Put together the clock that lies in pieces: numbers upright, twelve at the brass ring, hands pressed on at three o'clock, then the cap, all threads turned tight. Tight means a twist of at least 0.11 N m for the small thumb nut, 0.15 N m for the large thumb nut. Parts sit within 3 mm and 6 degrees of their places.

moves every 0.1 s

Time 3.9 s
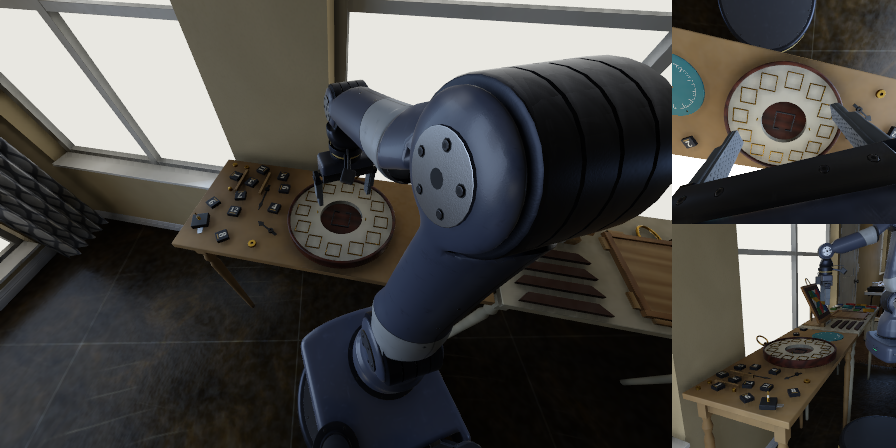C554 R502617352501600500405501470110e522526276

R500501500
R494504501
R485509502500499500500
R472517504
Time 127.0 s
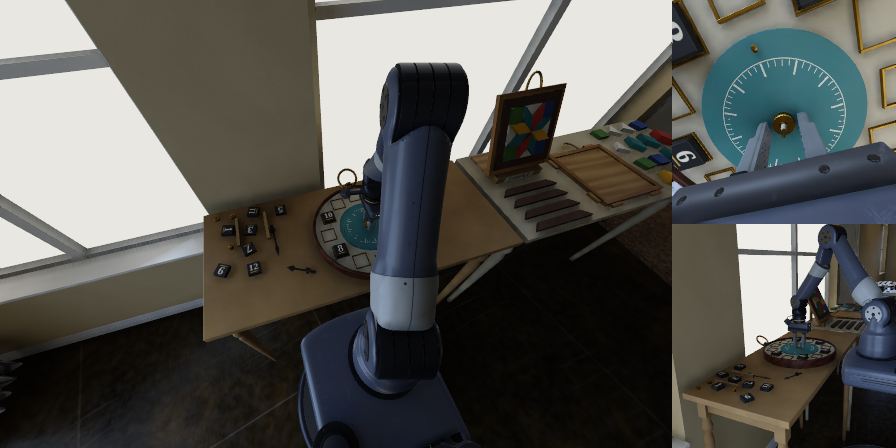C554 R530674376500600500466501594035e530545330

R500501500501448500500
R500501500501447500500
R500501500500448500500
R500501499500448500500
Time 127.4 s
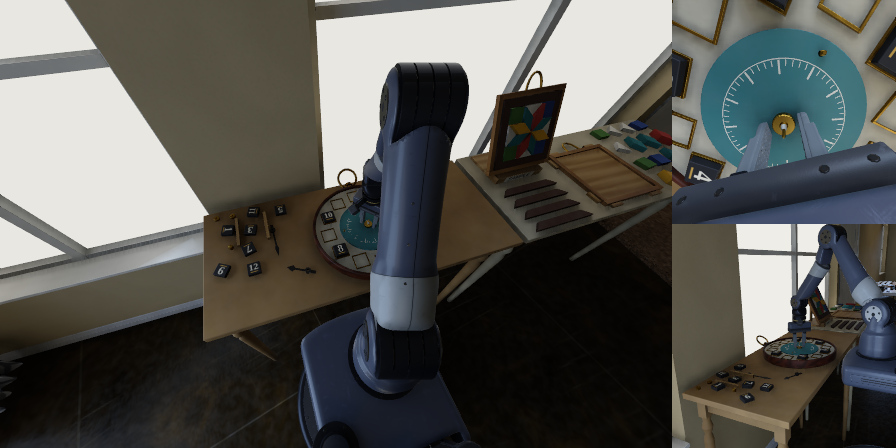C554 R530674376500600500409500541035e529545330

R500501499500460500465
R500500500500481500500
R500501500500495500500
hold
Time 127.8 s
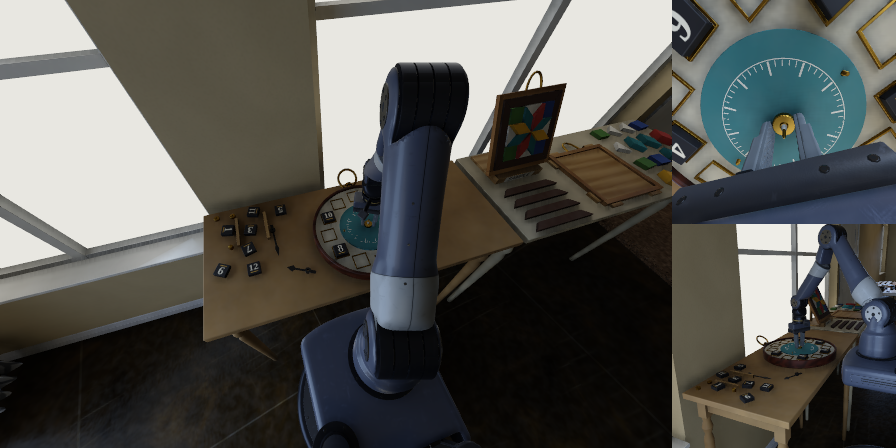C554 R530674376500600500401500515026e530545330

hold
hold
R500501500500513500500
R500501500500534500500
R501501500500549500500
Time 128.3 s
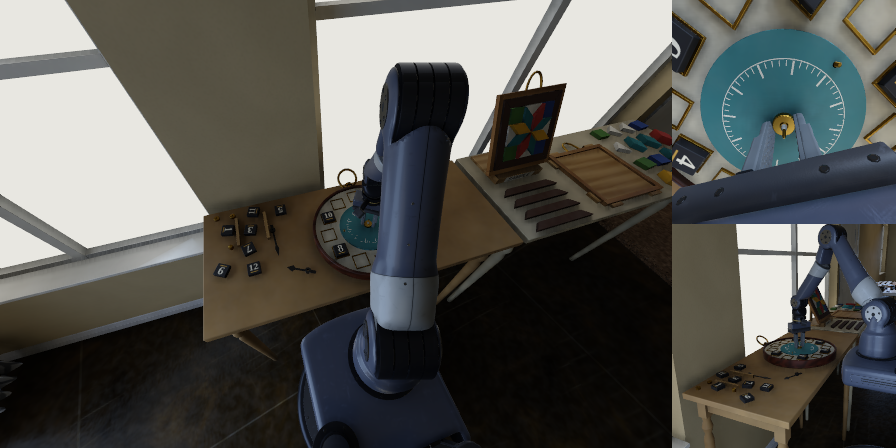C554 R530674376500600500407500538026e529545330

R501501499500555500500
R500501499500556500500
R500501500499554500500
R500501500499555500500
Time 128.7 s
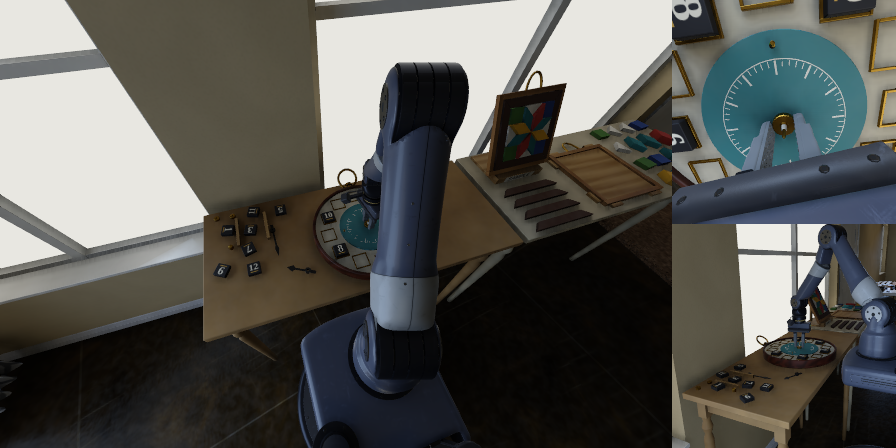C554 R530674376500600500464500593026e529545330

R500501500500556500500
R500501500500554500500
R500501500500555500500
R501501499500543500500
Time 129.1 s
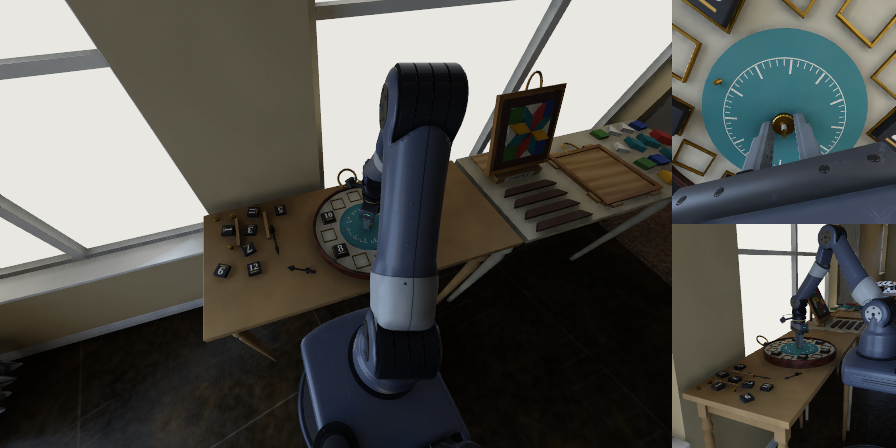C554 R530674376500600500545500589026e529545330

R501501499500521500500
hold
hold
R500501500
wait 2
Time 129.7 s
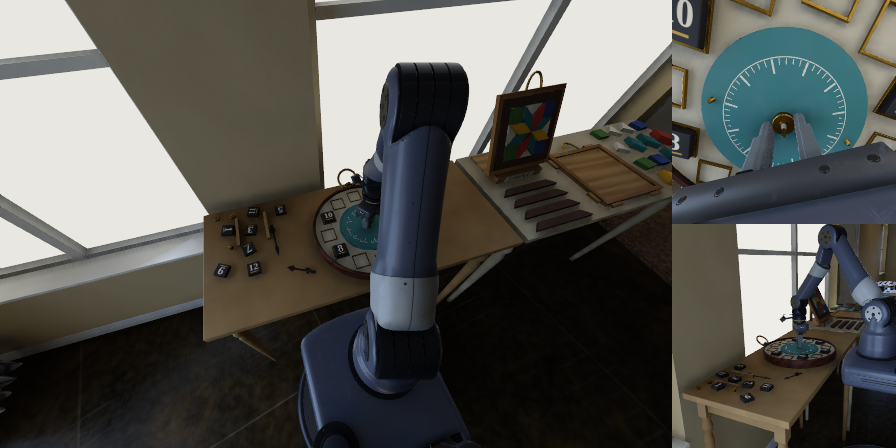C554 R530674376500600500560500580026e529545330

hold
hold
R500501501500509500500
R500501501500515500500
R500501500500511501500
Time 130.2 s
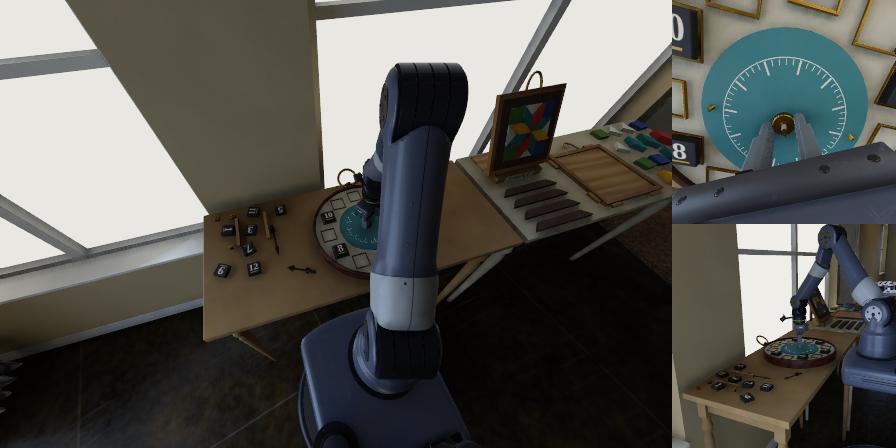C554 R530674376500600500569500572027e529545330

R500501500500505501500
hold
hold
R501501500500501500510
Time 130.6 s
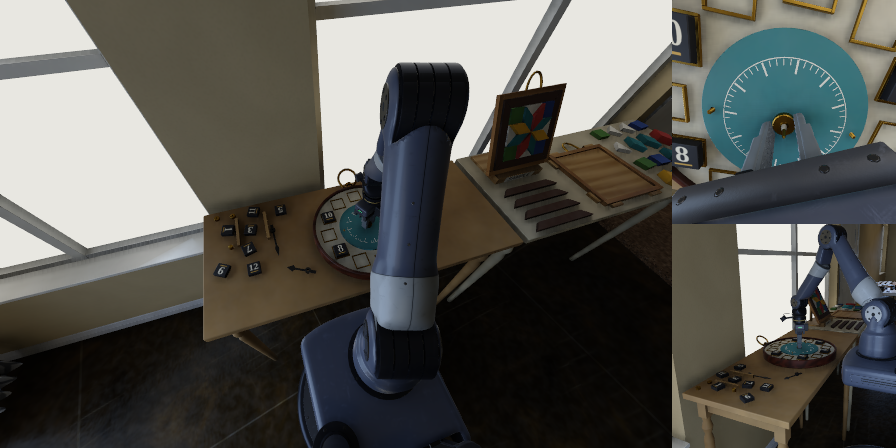C554 R530674376500600500571500571027e530545330

R501501500500501500508
hold
hold
hold
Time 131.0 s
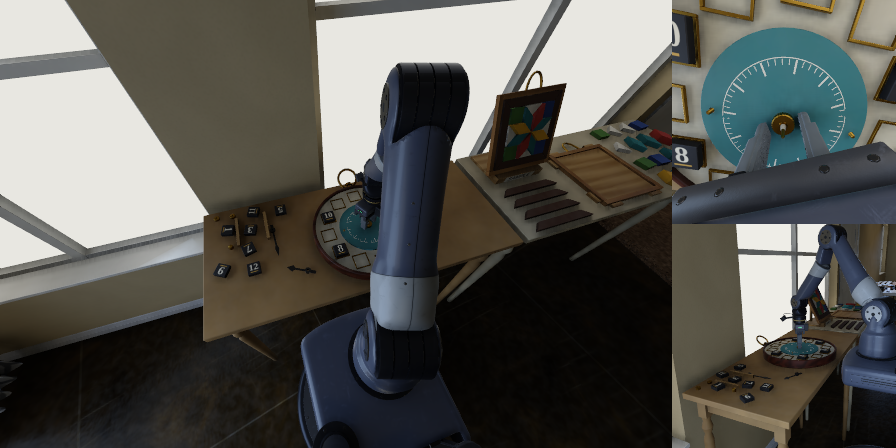C554 R530674376500600500571500570035e530545330

hold
hold
hold
R500494500
R499485499500499500500
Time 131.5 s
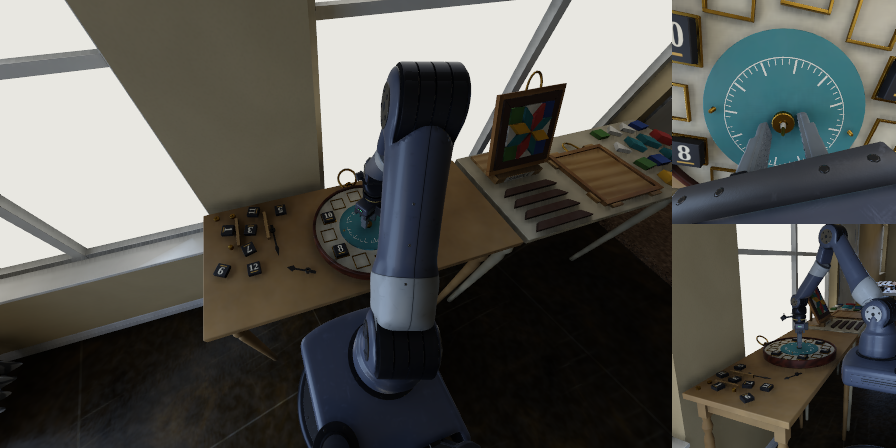C554 R530672376500600500571500570035e530545329

R493478497500494500500
R484476493500486500500
R469484486500474500500
R455495480500463500500
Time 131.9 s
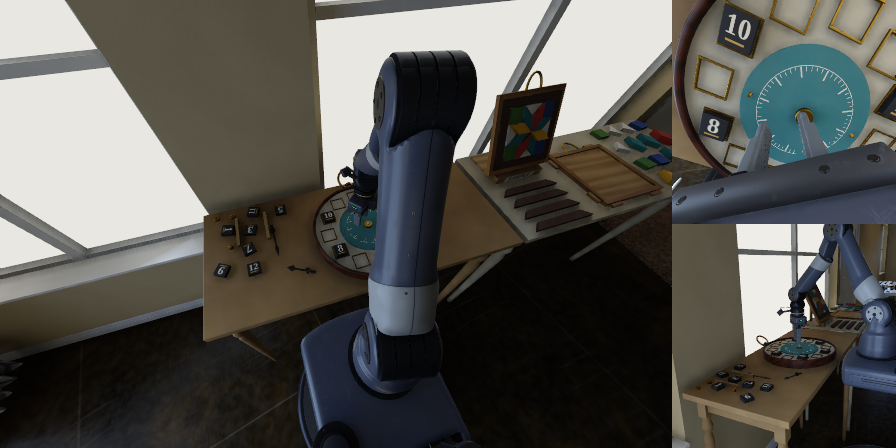C554 R520664372500600500548500588035e526539321

R447504478500457500500
R446508477500455500519
R446509477500454500500
R445509477500454501500
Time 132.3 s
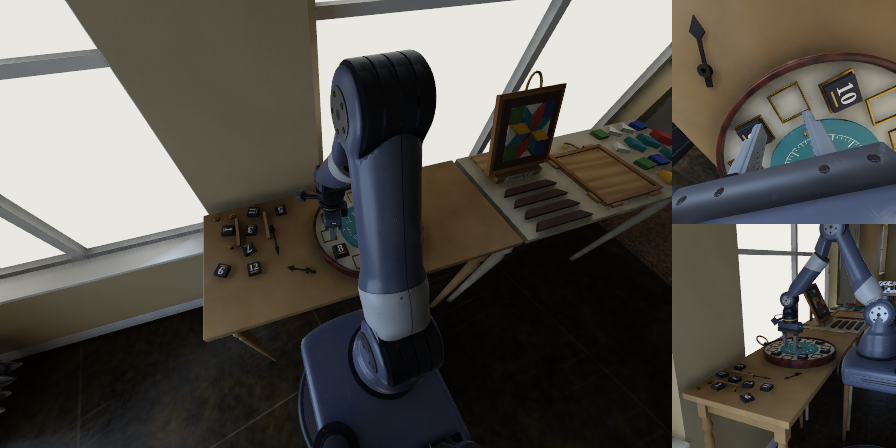C554 R496667362501600500481500598051e514538317

R444509476499454501500
R444510475499454500500
R445510477500455501500
R444509477500454501500
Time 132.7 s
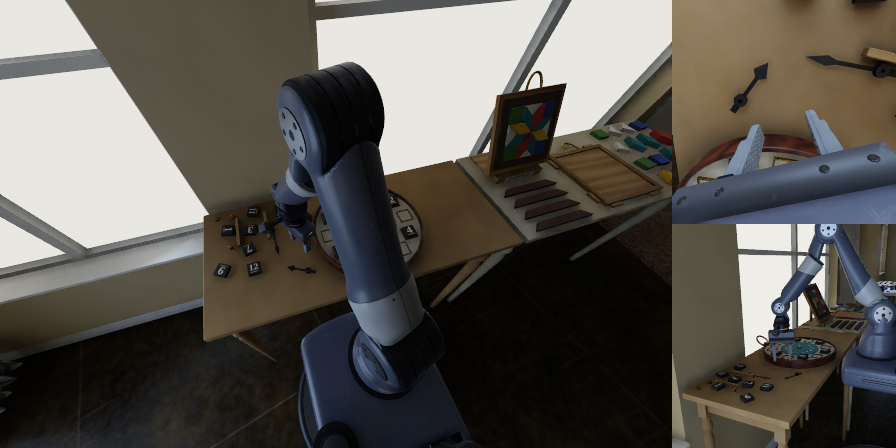C554 R472670352501600500423500563054e500541315

R444509477500454501500
R443510476500453501500
R445510477499454501500
R449509478499457501500
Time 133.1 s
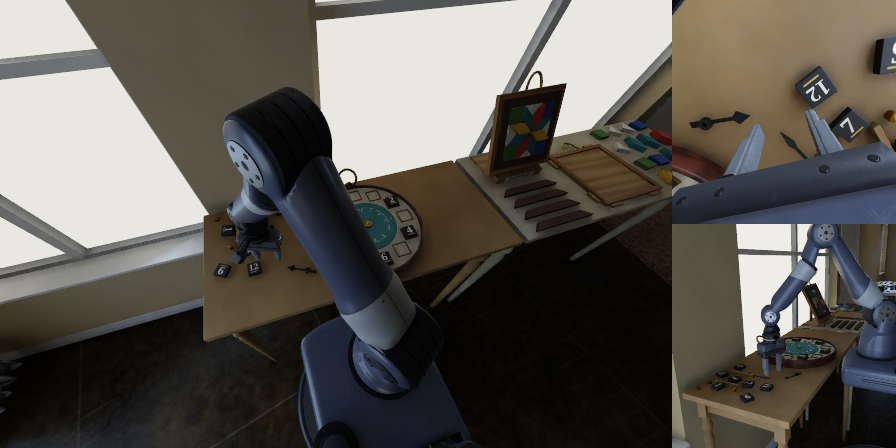C554 R448674342501600500400501498054e486545311

R460507483500467501500
R473505489500478501500
R486503495500488500500
hold
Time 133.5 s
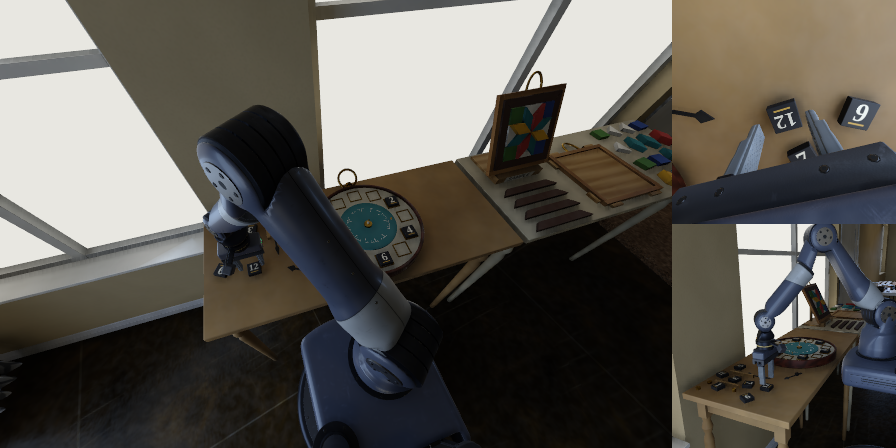C554 R438675338501600501405501469054e479549308

hold
R501501500
hold
hold
R501505501
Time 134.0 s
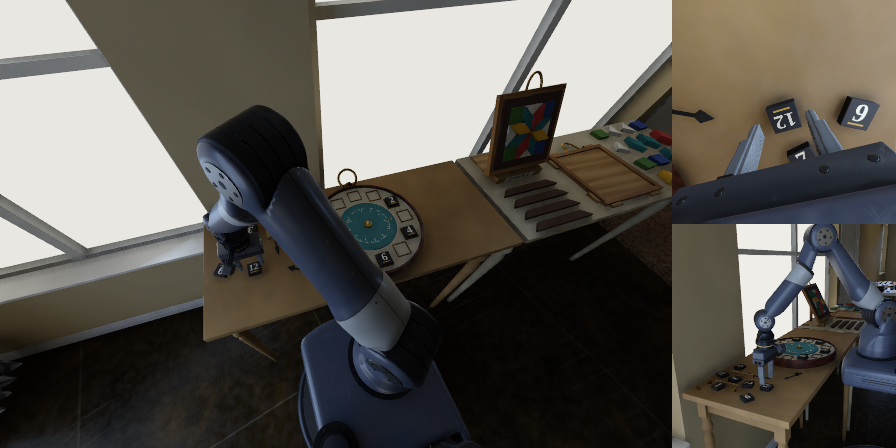C554 R438675338501600501405501469054e479549308

R501510502500499501500
R501514502500498501500
R501514501500498500500
R500512501
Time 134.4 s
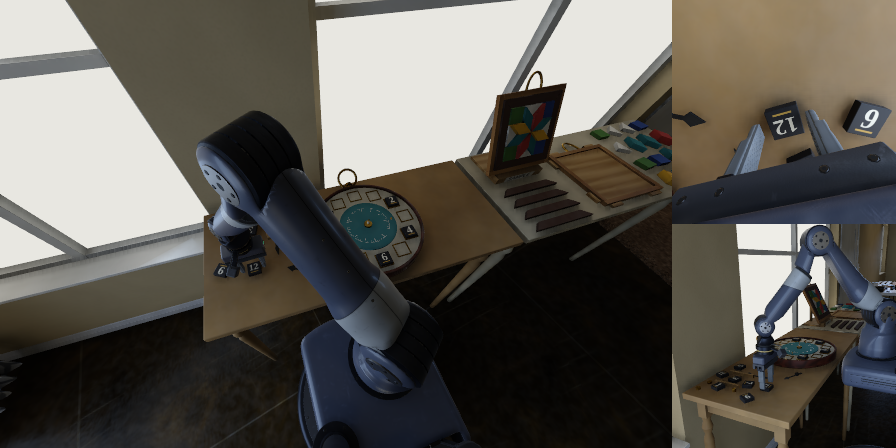C554 R438681338500600501406500467054e477552310

R500510500
hold
R501502500
R501501500500500500460
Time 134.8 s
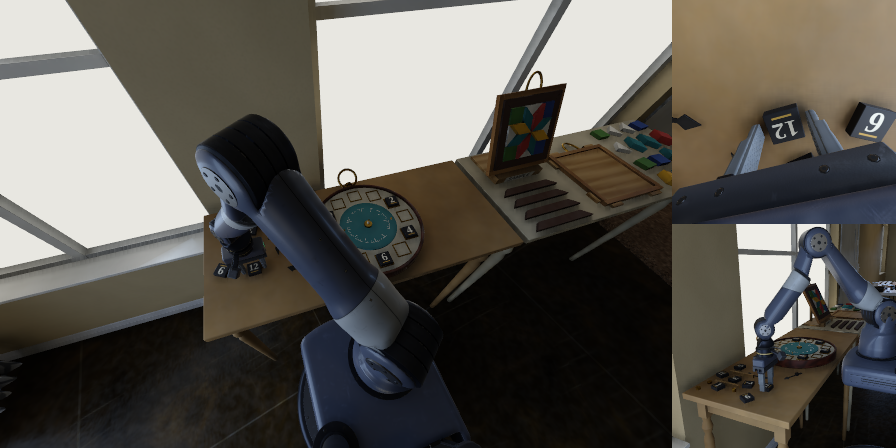C554 R438683339500600501406500467054e475554311

R501501500500500500460
R501501500500500500460
R501501500500500500460
hold
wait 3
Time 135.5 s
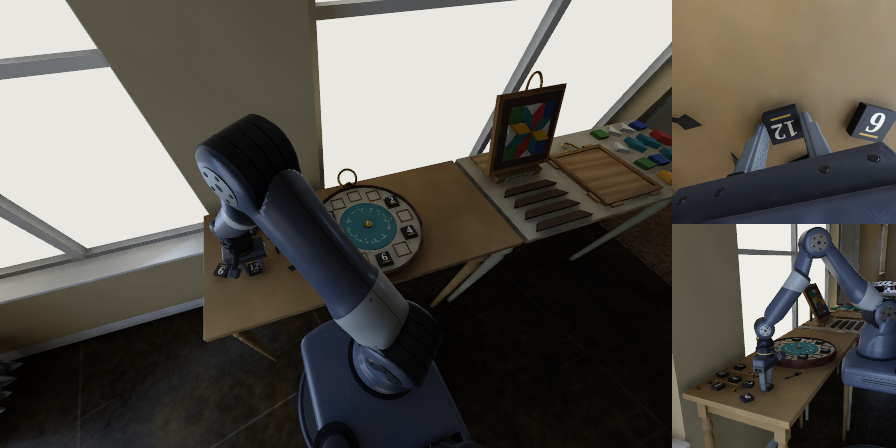C554 R438683339500600501406500467039e475554311

R502496501
R505490504
R516486514
R528485524
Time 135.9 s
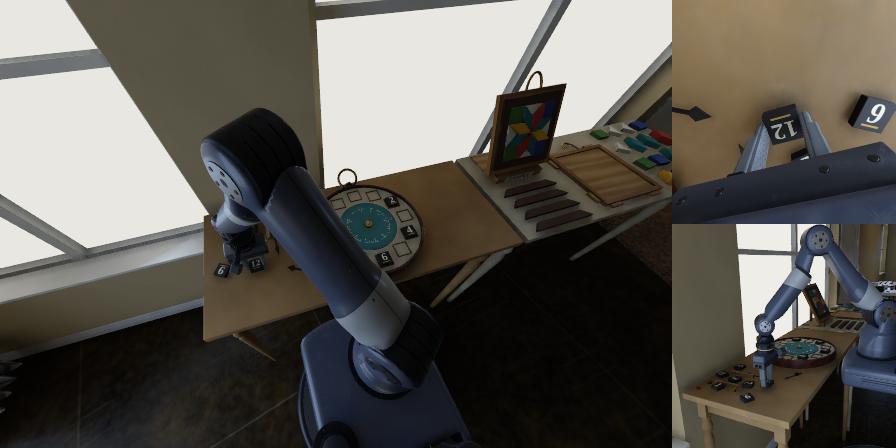C554 R441679341500600501406500467039e479551312

R538486532
R544487538500501500500
R546487540
R547488540
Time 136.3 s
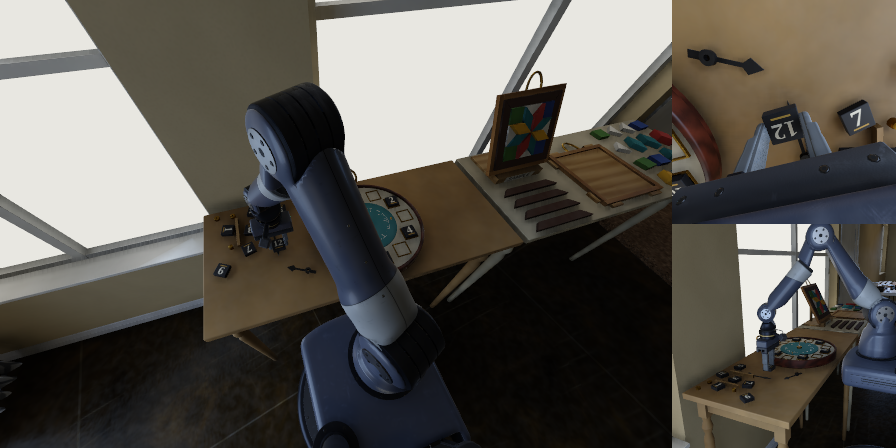C554 R459673357499600500405499468039e492547318

R546489540
R546490540
R546491540500501499500
R547493541
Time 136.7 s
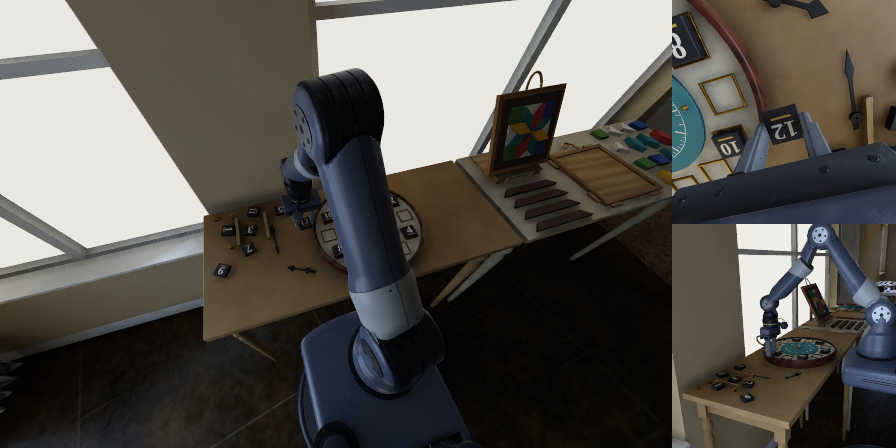C554 R479668374500600500405500469039e504546324

R547495541
R546495540501500500500
R546494540
R547494540501501499500
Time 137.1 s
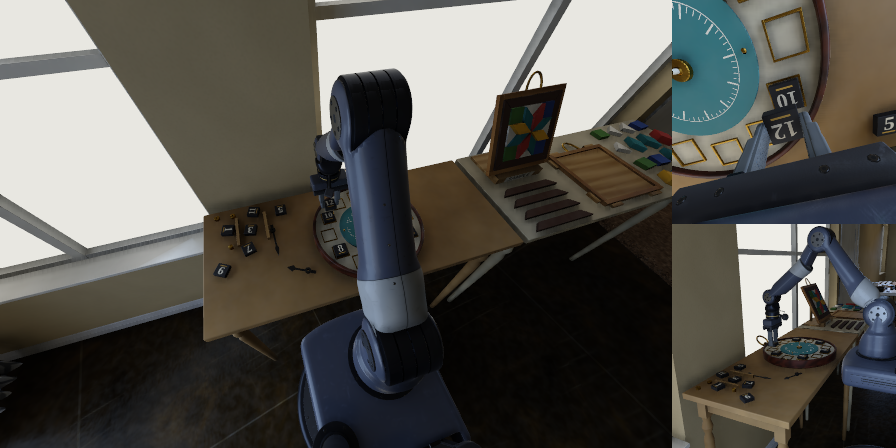C554 R500665392500600500405500469039e515549332

R545495539
R542498537
R532507528
R521515517
